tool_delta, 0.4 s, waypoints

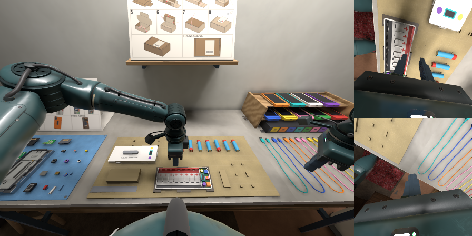R 425 353 201, 0 100 0, 70 0 72, 0. L -5 416 273, 0 100 -1, -1 1 100, 34. Base. Head 0 38. Camera 493, 0 61 79, 100 0 0

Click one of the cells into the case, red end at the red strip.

R500500500 L515610517499500500546 B500500500 E501500
